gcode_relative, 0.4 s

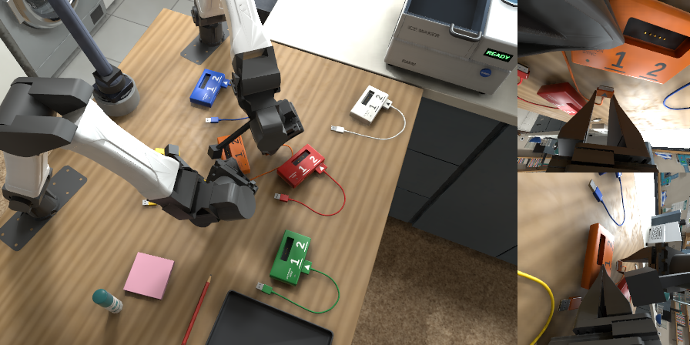R 337 1 908, -3 86 -52, 9 52 85, 0. L 385 80 901, 27 33 -91, -77 63 0, 25. Camera 622 -347 1680, -25 41 -88, 84 55 2

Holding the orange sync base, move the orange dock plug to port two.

T1 G91 G1 X-0.1 Y0.0 Z0.0
T2 G91 G1 X-15.1 Y-19.9 Z-2.2 A-4.0 B3.2 C-2.3 S20.0
